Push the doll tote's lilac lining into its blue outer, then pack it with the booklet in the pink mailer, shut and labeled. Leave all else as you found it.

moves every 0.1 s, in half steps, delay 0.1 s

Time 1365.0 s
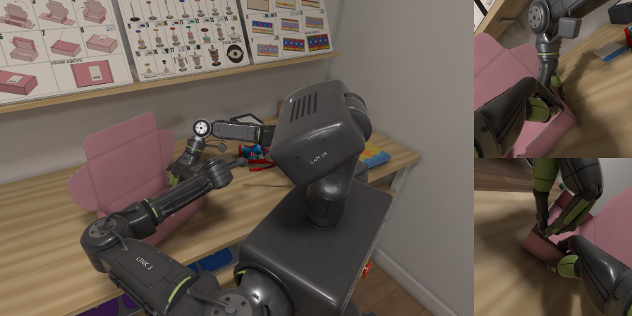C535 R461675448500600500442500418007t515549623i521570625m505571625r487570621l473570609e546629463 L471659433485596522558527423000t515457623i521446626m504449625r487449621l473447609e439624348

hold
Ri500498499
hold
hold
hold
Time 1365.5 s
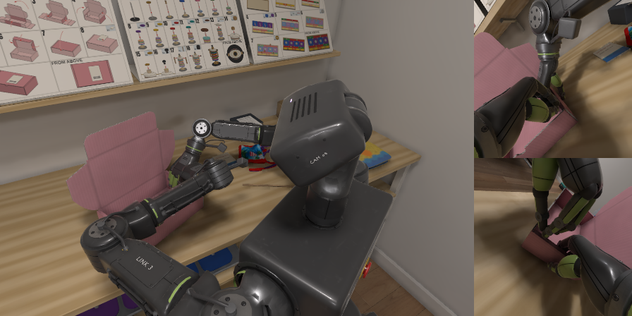C535 R461675448500600500442500418007t516548623i521570625m504571625r487570621l473570609e546629463 L471659433485596522558527423000t515457623i521445626m504449625r487449621l473447609e439624348

hold
L503540495
L504540492
L504542492
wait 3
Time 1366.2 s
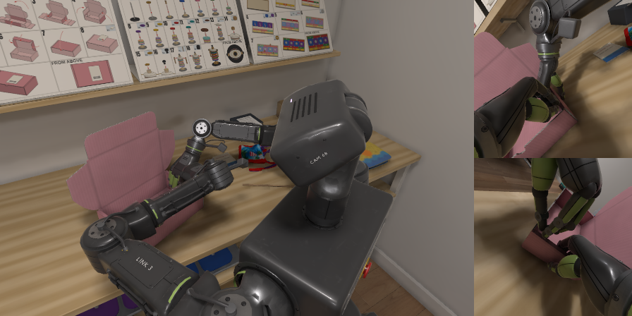C535 R461675448500600500442500418007t515548623i521570625m504571625r487570621l473570609e546629463 L471659433485596523558527423000t515456623i521444627m504449625r487449621l473447609e438624348

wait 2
L503538495
L503532495
L502524496
L502514496e503496503
L500504497e498488501
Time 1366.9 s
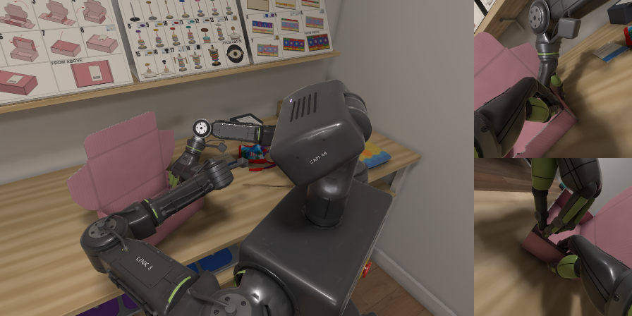C535 R461675448500600500442500418007t516548623i521570625m504571625r487570621l473570609e546629463 L471659433485597521558526423000t515456623i521444627m504449625r487449621l473447609e439623348

L500494497
L497484490496506498500
L489478483500514500500
L475480474500522500500
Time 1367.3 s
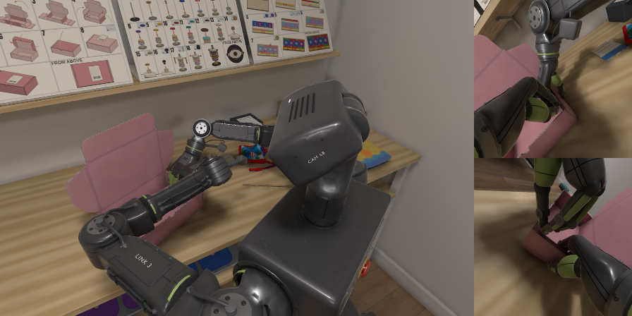C535 R461675448500600500442499418007t516548623i521570624m504571625r487570621l473570609e546629463 L471658432487597518557523421000t515457624i521447626m504449625r487449621l473447609e438621348

R498496494 L467480467500528500500
R498496491 L465482461500532500500
R497494490 L462484458502536499500
R496494493r500498500 L461482457503536500500e466488413
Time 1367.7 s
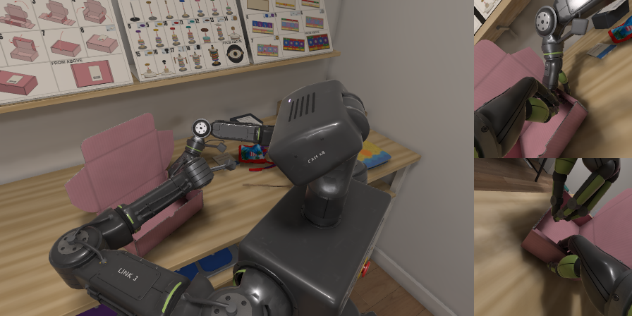C535 R460675448500600500442500418007t516548623i521570624m504571625r487570621l473570609e546629463 L464654426490597521540523411000t515457624i521447626m504449625r487449621l473447609e430620335

R496494493 L462484458501534502500
R499494496 L465484461500534500500
R500496497 L468486465502532499500
Rr500498499 L474488472502524499500t500498499i500504499
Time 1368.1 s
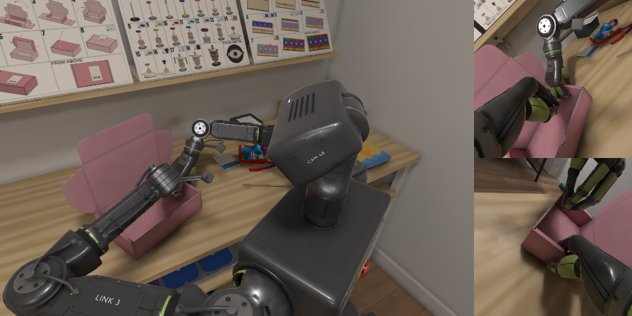C535 R460674447500600500442500418007t516548623i521570624m504571625r487569621l473570609e545629463 L455650417497597524512524404000t515457624i521447626m504449625r487449621l473447609e423617313

R500498497 L482492481500514500500
L492494491500506500500
Rt500503499r500499500 L499498496500502500500
hold
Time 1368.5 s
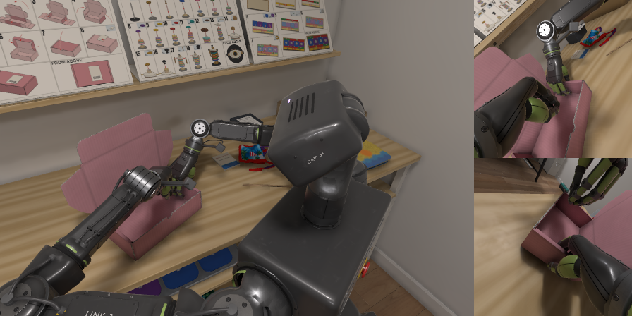C535 R460674446500600500442500418007t516548623i521570624m504571625r487569621l473570609e545629463 L452649414499597525503525403000t515458623i521448626m504449625r487449621l473447609e422617308

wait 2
Rt500502500
Rt500501500i500499500r500499500
Rt500499500i500501500m500501500r500501500l500501500
Rt500497500i500503500m500504500r500504500l500504500
Rt500495500i500505500m500506500r500506500l500506500
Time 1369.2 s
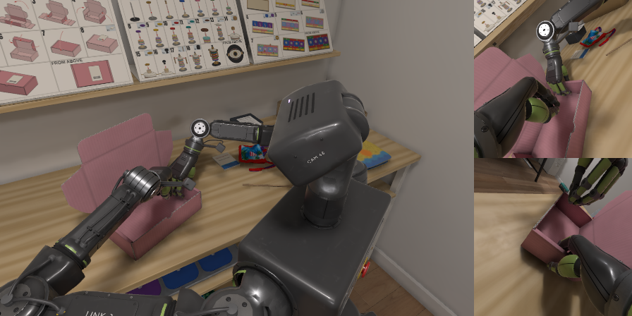C535 R460674446500600500442500418008t516547624i521570625m504571625r487569621l473570609e545629463 L452649414499597524503524403000t515458623i521448626m504449625r487449621l473447609e422617308

Rt500475500i500512500m500510500r500510500l500510500
Rt499476501i500508501m500505501r500505500l500504500
Rt499481500i500501500m500499500r500499500
Ri500494500m500494500l500498500
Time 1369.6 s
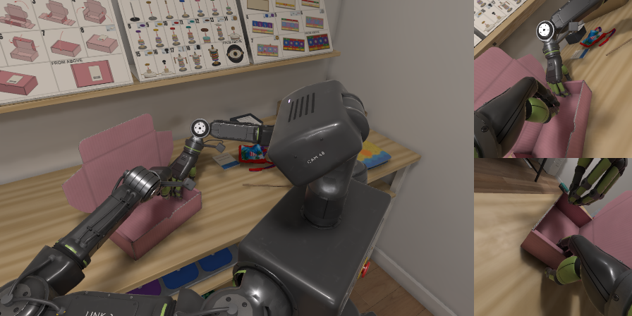C535 R460674446500600500442500418038t516528624i521581625m504581625r487578621l473579609e545629463 L452649414499597524503524403000t515458623i521448626m504449625r487449621l473447609e422617308

Rt500497500i500494500 Lt501497500
hold
Rt500499500 L499498496
L494496490
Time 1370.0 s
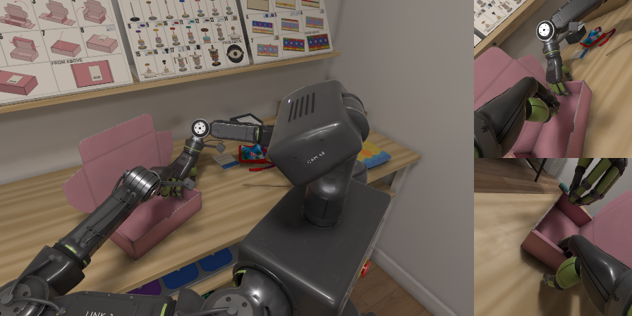C535 R460674446500600500442500418040t515520624i521575625m504575625r487575622l473577609e545629463 L452649414499597524503524403000t515458624i522448626m504449625r487449621l473447609e422617308

L481494474500502500500t500497499
R499496496 L468492456497506500500
R496488493 L453488438497506500500e499484428
R498478491 L444486424497508500500
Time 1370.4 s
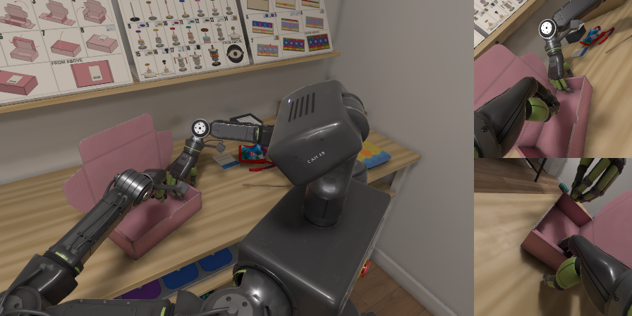C535 R460674446500600500442500418040t515520624i521575625m504575625r487575622l473577609e545629463 L448649408500597524501524403000t515458624i522448626m504449625r487449621l473447609e422616302

R499464493498500501500 L442486421497508500500
R499450496e497474503 L448488429497506500500
R502440499498500501500 L462492448497506500500
R504434502497502503500 L474494467t500498499
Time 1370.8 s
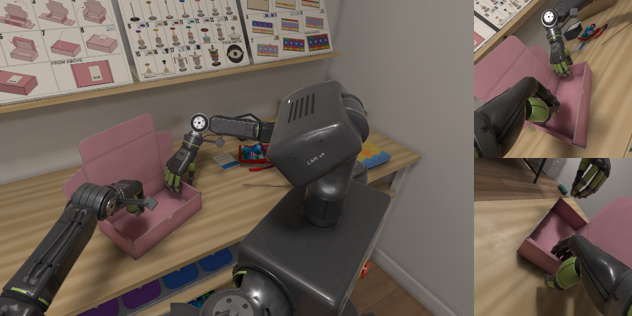C535 R459667445499600499442499419040t515520624i521575625m504575625r487575622l473577609e544625463 L436646392501598522496522403000t515458624i522448626m504449625r487449621l473447609e424614284

R515436511495506504500 L489496483
R528440521494510505500
R545448535491520508500
R558456548491528508500
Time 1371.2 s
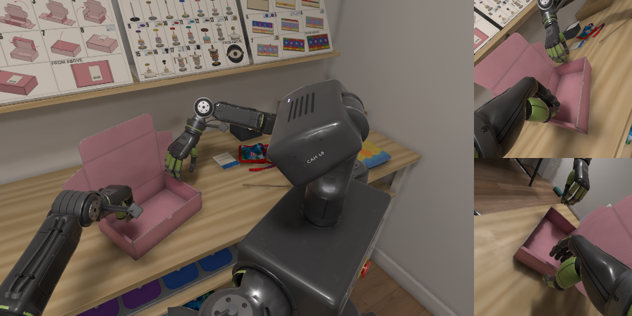C535 R462652448495600495437493422040t515520624i521575625m504575625r487575622l473577609e552620466 L432645388501598521494521402000t515458624i522448626m504449625r487449621l473447609e425614279

R568464556489530509500e591490512
R572470557491530511500
R574478560492532509500
R577488561495532507500
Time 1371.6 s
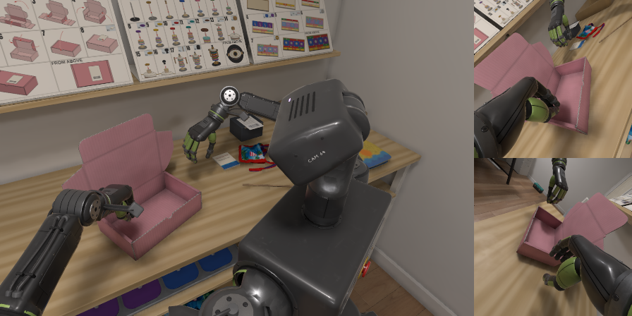C535 R477644461486599491422483440040t515520624i521575625m504575625r487575622l473577609e574619467 L432645388501598521494521402000t515458624i522448626m504449625r487449621l473447609e425614279

R581498562497530505500
R582502564498530507500
R581504562498530507500
R581506562498530507500
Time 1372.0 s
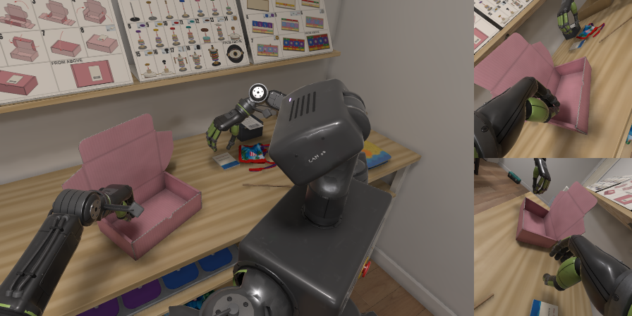C535 R492644473480598492412478458040t515520624i521575625m504575625r487575622l473577609e589618464 L432645388501598521494521402000t515458624i522448626m504449625r487449621l473447609e425614279

R580506561498530507500
R581506562500530506500
R581504562500530506500 Lt501497499
R580504561500530506500
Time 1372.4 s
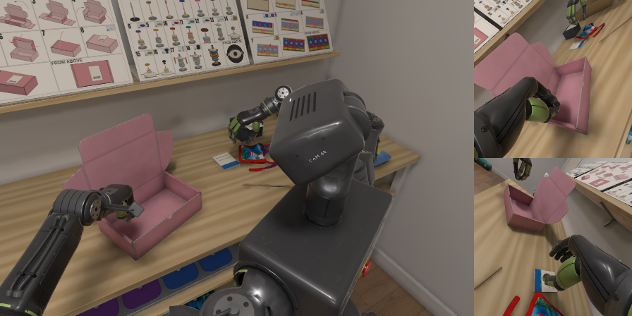C535 R510646488473596496406473480040t515519624i521575625m504575625r487575622l473577609e607615457 L432645388501598521494521402000t515458624i522448626m504449625r487449621l473447609e425614280

R581504562500530506500
R580506561498530507500
R576504559498528507500e533488474 Lt500497499
R569504554498526504500
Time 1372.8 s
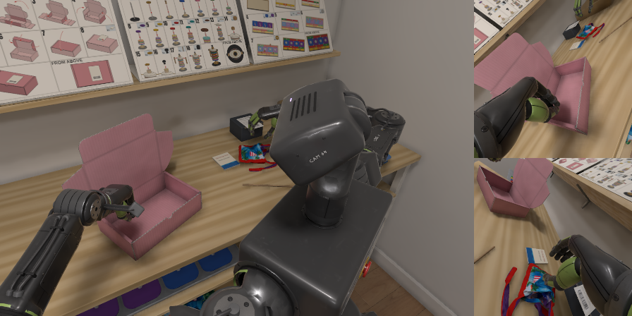C535 R530648504468595502406468505040t515519624i521575625m504575625r487575622l473577609e619609449 L433645388501598521494521402000t515458624i522448626m504449625r487449621l473447609e425614280

R552502540500520503500
R535502526501514502500
R515500511500506500500
hold
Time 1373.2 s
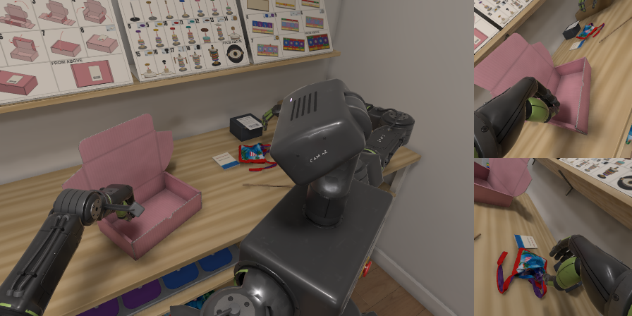C535 R539648512466594506408465517040t515519624i521575625m504575625r487575622l473577609e621608447 L433645388501598521494521402000t515458624i522448626m504449625r487449621l473447609e425614280

hold
hold
R493506495504496499500
R486520496509492498500
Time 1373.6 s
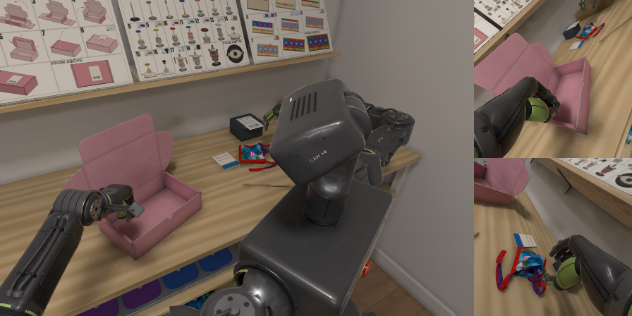C535 R540648512466594506408466518040t515519624i521575625m504575625r487575622l473577609e621608447 L433645388501598521494521402000t515458624i522448626m504449625r487449621l473447609e425614280

R476538497513486497500
R468550496516480494500
R465554496516480494500
R466552494516482497500
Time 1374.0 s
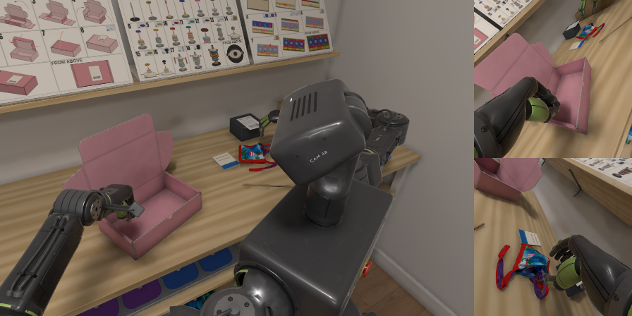C535 R535656512468594511406467505040t515519624i521575625m504575625r487575622l473577609e618610449 L433645388501598521494521402000t515458624i522448626m504449625r487449621l473447609e425614280

R473544496512488498500
R480534498506494498500
R485528497
R487524497
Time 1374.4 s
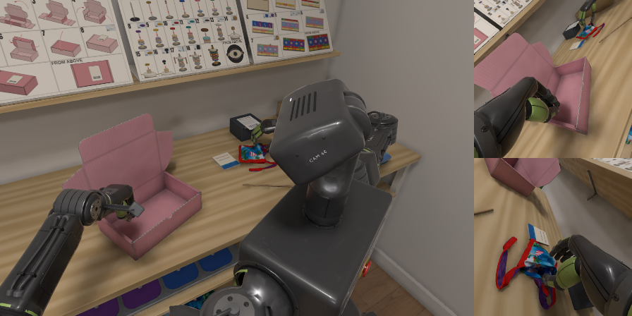C535 R529667512468594515405469493040t515519624i521575625m504575625r487575622l473577609e614613453 L433645388501598521494521402000t515458624i522448626m504449625r487449621l473447609e425614280

R492516496
R495510497
hold
hold
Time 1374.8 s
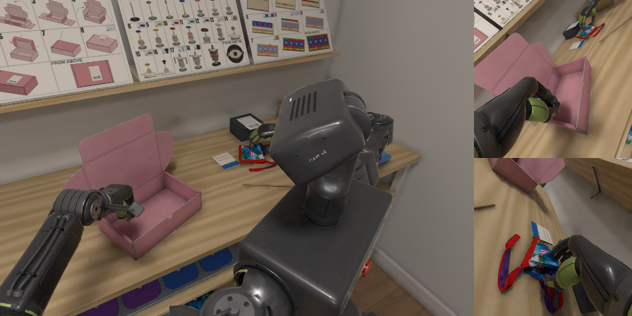C535 R527671511468594515405469493040t515519624i521575625m504575625r487575622l473577609e612614454 L433645388501598521494521402000t515458624i522448626m504449625r487449621l473447609e425614280

hold
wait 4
Rt500504500i500496500m500495500r500495500l500496500
R500496497
Rt500504500i500496500m500495500r500495500l500496500
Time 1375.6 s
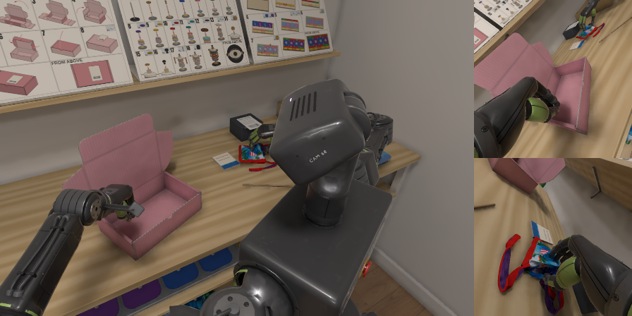C535 R527671511468594515405469493034t515522624i521572625m504571625r487571622l473574609e612614454 L433645388501598521494521402000t515458624i522448626m504449625r487449621l473447609e425614280

Rt500504500i500496500m500495500r500495500l499496500 Lt500498499
R499496498t500504500i500496500m500495500r500495500l499496500
Rt500504500i500496500m500495500r500495500l500495500
Rt500504500i500496500m500495500r500495500l500495500
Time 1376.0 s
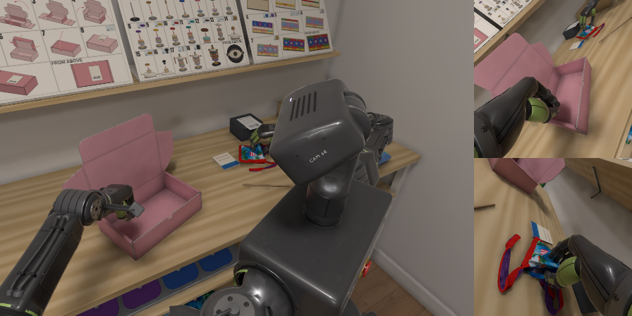C535 R527671511468594515405469493025t515526624i521567625m504566625r487566622l472570609e612614454 L433645388501598521494521402000t515458624i521448626m504449625r487449621l473447609e425614280

Rt500504500i500496500m500495500r500495500l500494500
Rt500504500i500496500m500495500r500495500l500494500
Rt500504500i500496500m500495500r500495500l500494500
Rt500504500i500496500m500495500r500495500l500494500
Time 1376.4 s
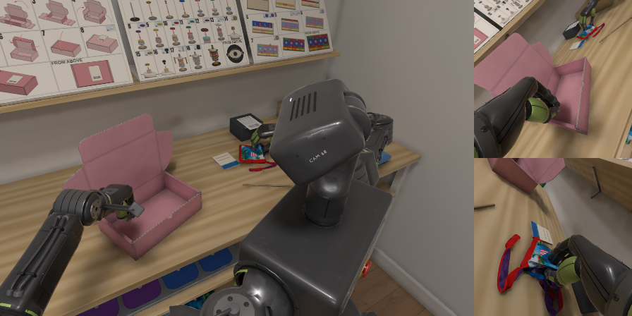C535 R527671511468594515405469493015t515531624i521562625m504559625r487560622l472562609e612614454 L433645388501598521494521402000t515458624i521448626m504449625r487449621l473447609e425614280

Rt500504500i500495500m500495500r500495500l500494500
Rt500504500i500495500m500495500r500495500l500494500 Lt500497499
Rt500505500i500495500m500495500r500495500l500494500 Lt501496500i499504499
Rt500505500i500495500m500494500r500494500l500494500
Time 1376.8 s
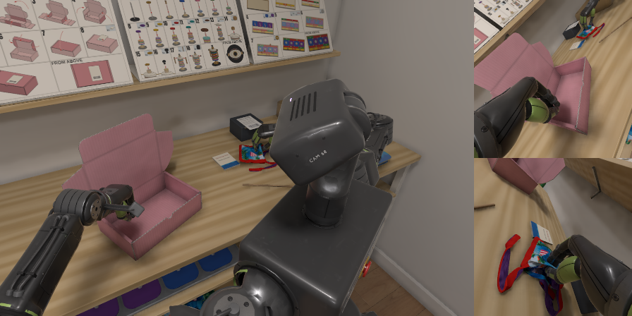C535 R527671511468594515405469493004t515536624i521557625m504553626r487553622l472555610e612614454 L433645388501598521494521402000t515458624i521448626m504449625r487449621l473447609e425614280

Rt500505500i500495500m500494500r501494500l500495500
Rt500505500i500495500 Lt501497499
Rt500506500i500494499 Lt500498499i500503499
Rt500508499i500494498
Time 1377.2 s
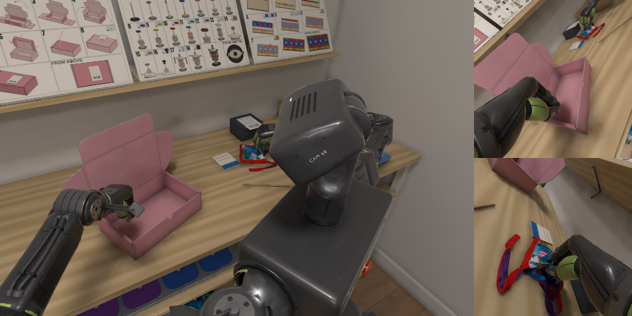C535 R527671511468594515405469493000t515538625i522553626m503549627r488547622l472549610e612614454 L433645388501598521494521402000t515458624i521448626m504449625r487449621l473447609e425614280

Rt500509497i499494498m501497498
Rt501518493i498490496m501495497
Rt502525489i498485494m501492495 Lt501497498
Rt503527488i498484493
hold
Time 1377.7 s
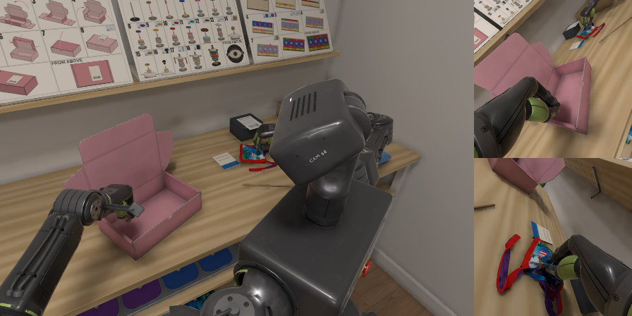C535 R527671511468594515405469493000t515539625i522552626m504548626r488546622l472549610e612614454 L433645388501598521494521402000t514459624i521449626m504449625r487449621l473447609e425614280

hold
Rt503526489
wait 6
R499496498
Lt500497499i500501499
hold
hold
hold
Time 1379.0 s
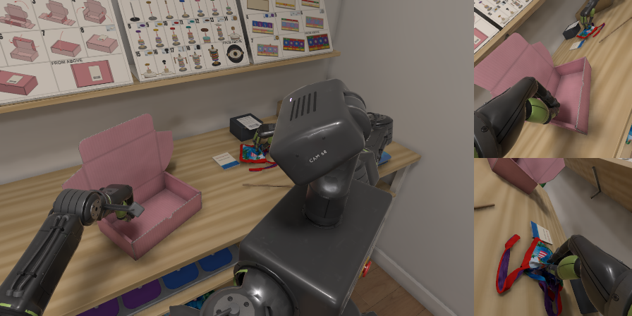C535 R527671512468594515405469493000t514540625i519553626m503548626r488546622l472549610e612614454 L433645388501598521494521402000t514460624i522451625m504449625r487449621l473447609e425614280

hold
hold
Li500499500
hold
hold
Li501499500
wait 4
Lt500497499
hold
hold
R497490497
R496482498499500496500
R493472498496500493500
R492464496495502491500
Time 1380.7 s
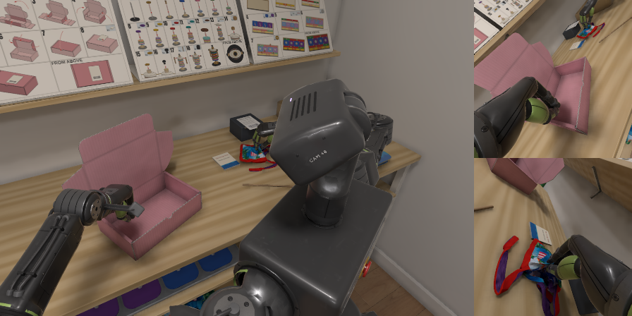C535 R526669512470594515405471493000t514540625i519553626m503548626r488546622l472549610e612614454 L433645388501598521494521402000t514460624i522451625m504449625r487449621l473447609e425614280

R490460498495502491500
R490458498495500491500
R492458499494502490500
R492462499494502490500
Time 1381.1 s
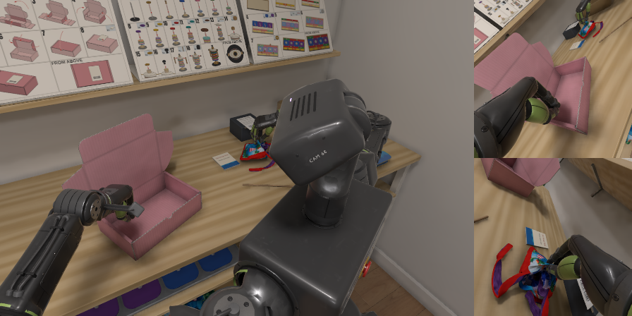C535 R525661511477597511403478495000t515540625i519553626m503548626r488546622l472549610e610614456 L432645388501598521494521402000t514460624i522451625m504449625r487449621l473447609e425614280

R493470498496500493500
R496478498497500497500
R499488498499500498500
hold
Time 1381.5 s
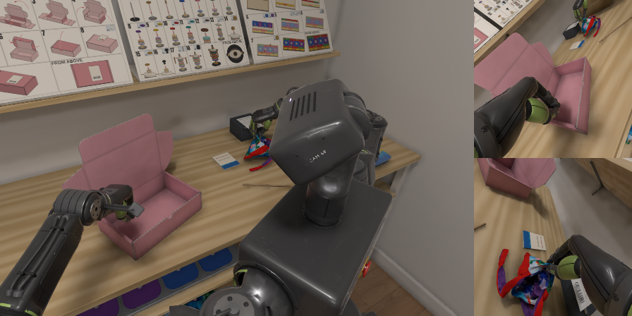C535 R524656511482598508402482496000t515540625i519553626m503548626r488546622l472549610e607614457 L432645388501598521494521402000t514460624i522451625m504449625r487449621l473447609e425614280

Lt501497499
hold
hold
hold
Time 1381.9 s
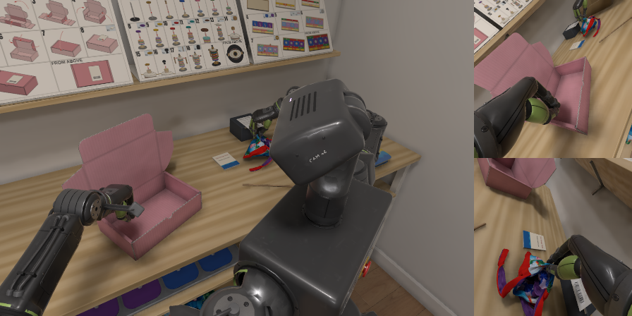C535 R524656511482598508402482496000t515540625i519553626m503548626r488546622l472549610e607614457 L432645388501598521494521402000t514460624i522451625m504449625r487449621l473447609e425614280

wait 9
R498488494
R495474491497502500500
R493458485495502497500
R490446479495500497500
R489436478493500498500
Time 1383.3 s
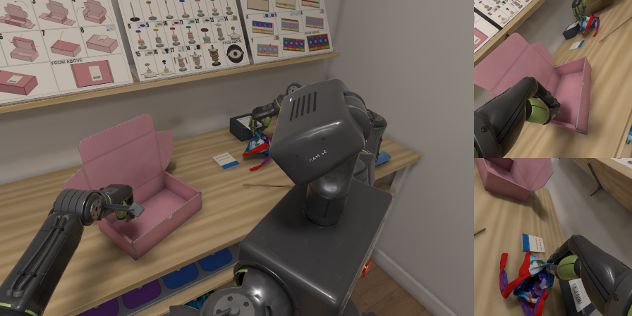C535 R523651510483598506401483498000t515540625i519553626m503548626r488546622l472549610e607614458 L433645388501598521494521402000t514460624i522451625m504449625r487449621l473447609e425614280

R488434476492502496500
R480438470492502496500
R472442461
R462446448499498498500
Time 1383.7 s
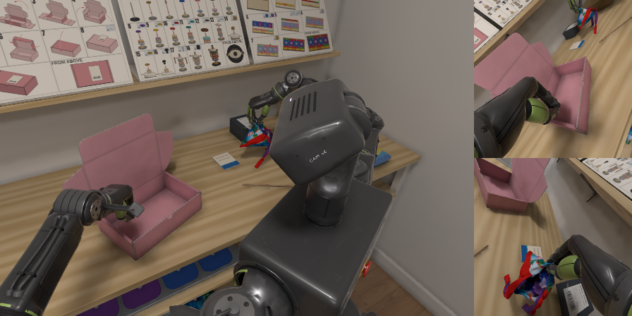C535 R520638505485599501401485499000t515540625i519553626m503548626r488546622l472549610e604613459 L432645388501598521494521402000t514460624i522451625m504449625r487449621l473447609e425614280

R453450441499496498500 L497498497
R449454436e478490511 L494498492503502500500
R447456434500496500500e475488511 L484496484503506500500e502498493
R446454433e469488513 L469492469504512499500e507508471
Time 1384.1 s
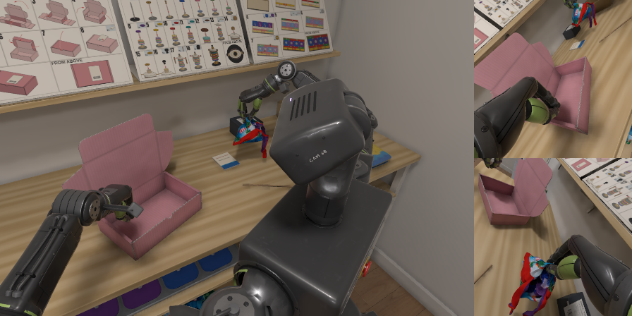C535 R510627493486599500401486498000t515540625i519553626m503548626r488546622l472549610e599612461 L432645388501598522494522403000t514460624i522451625m504449625r487449621l473447609e425614279

R446456433500496500500 L454490455507516499500
R443458433498494501500 L453488453510516499500
R440464438498494501500 L461488463507514499500
R432474444500492500500 L476494478504508499500
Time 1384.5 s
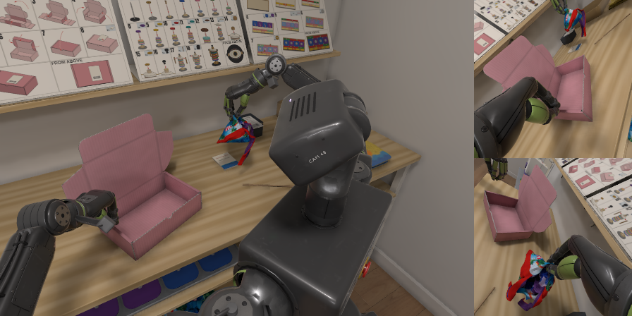C535 R498618479486599499401486495000t515540625i519553626m503548626r488546622l472549610e591609464 L423644380504596526484526405000t514460624i522451625m504449625r487449621l473447609e427616272

R426482450501488502500 L492498491
R423488452500486500500
R422490454500488500500e427486506
R424492454500488500500e429488502 L502498499
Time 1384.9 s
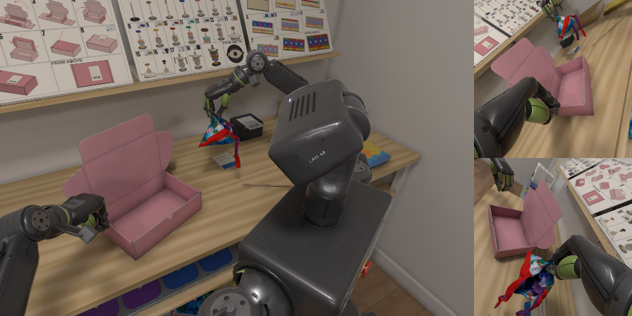C535 R481614467486599498402486487000t515540625i519553626m503548626r488546622l472549610e576607467 L420643377506596528481528406000t514460624i522451625m504449625r487449621l473447609e428617270

R431492459500488503500e436490499
R447494468500492503500
R468494480501494502500
R487496490
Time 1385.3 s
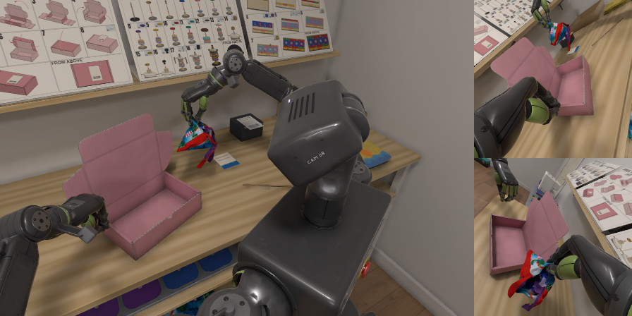C535 R466613459486599496403486479000t515540625i519553626m503548626r488546622l472549610e562605467 L420643377506596528481528406000t514460624i522451625m504449625r487449621l473447609e428617270

Lt500497499
hold
hold
hold
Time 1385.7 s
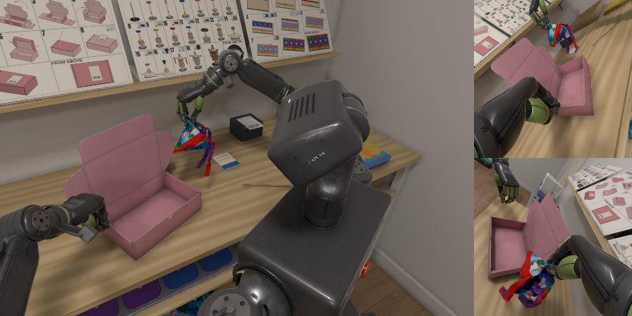C535 R464613458486599497404485477000t515540625i519553626m503548626r488546622l472549610e559604467 L420643377506596528481528406000t514460624i522451625m504449625r487449621l473447609e428617270

hold
R503500500 L503498500
hold
R504498499
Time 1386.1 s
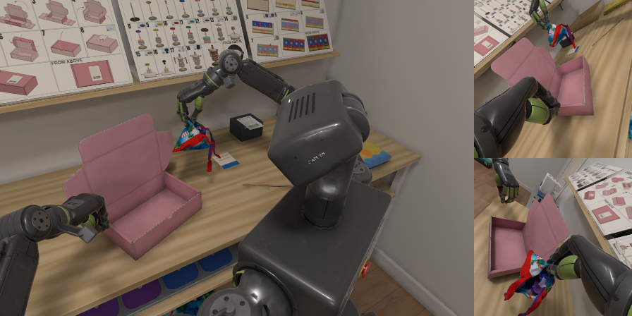C535 R464613458486599497404485477000t515540625i519553626m503548626r488546622l472549610e560605467 L420643377506596528481528406000t514460624i522451625m504449625r487449621l473447609e428617270

hold
hold
hold
hold
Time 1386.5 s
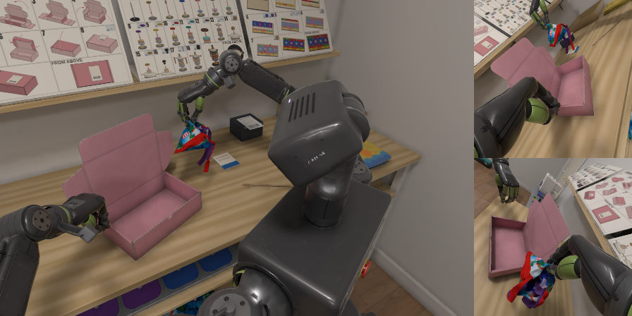C535 R465613458486599497404485477000t515540625i519553626m503548626r488546622l472549610e560605467 L420643377506596528481528406000t514460624i522451625m504449625r487449621l473447609e428617270

hold
Li500499500
hold
hold
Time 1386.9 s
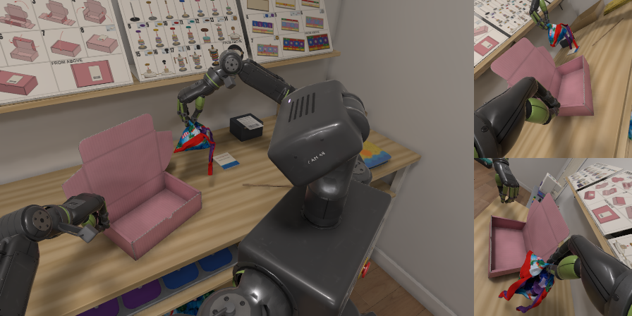C535 R465613458486599497404485477000t515540625i519553626m503548626r488546622l472549610e560604467 L420643377506596528481528406000t514460624i522451625m504449625r487449621l473447609e428617270

hold
hold
hold
hold
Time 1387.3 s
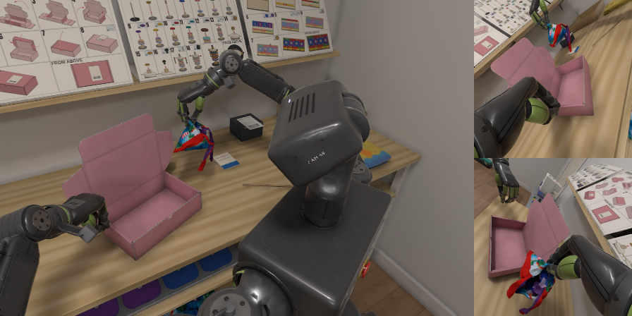C535 R465613458486599497404485477000t515540625i519553626m503548626r488546622l472549610e560604467 L420643377506596528481528406000t514460624i522451625m504449625r487449621l473447609e428617270

hold
hold
hold
hold
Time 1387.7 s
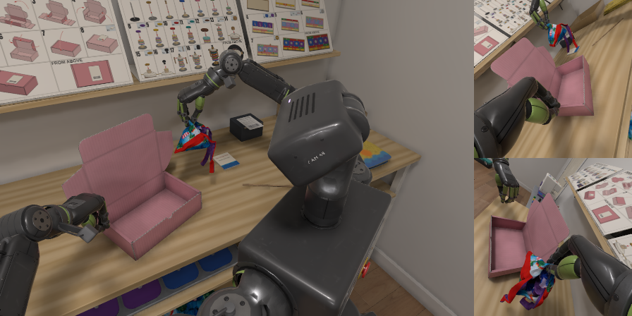C535 R465613458486599497404485477000t515540625i519553626m503548626r488546622l472549610e560604467 L420643377506596528481528406000t514460624i522451625m504449625r487449621l473447609e428617270

hold
hold
hold
hold
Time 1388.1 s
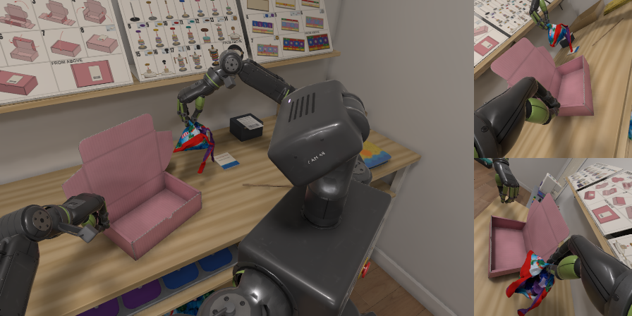C535 R465613458486599497404485477000t514540625i519553626m503548626r488546622l472549610e560604467 L420643377506596528481528406000t514460624i522451625m504449625r487449621l473447609e428617270

hold
hold
hold
hold
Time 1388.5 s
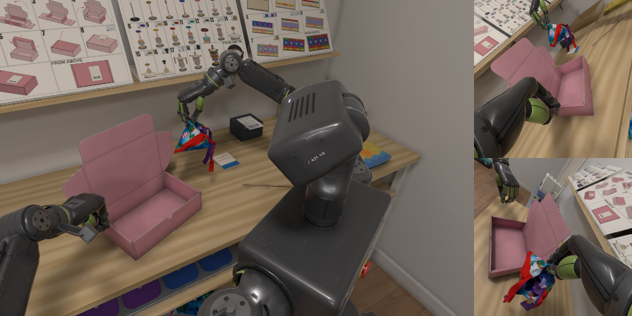C535 R465613458486599497404485477000t514540625i519553626m503548626r488546622l472549610e560604467 L420643377506596528481528406000t514460624i522451625m504449625r487449621l473447609e428617270

hold
hold
hold
hold
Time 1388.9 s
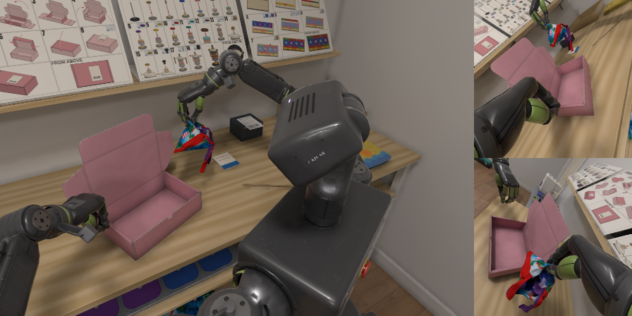C535 R465613458486599497404485477000t514540625i519553626m503548626r488546622l472549610e560604467 L420643377506596528481528406000t514460624i522451625m504449625r487449621l473447609e428617270

hold
hold
hold
hold
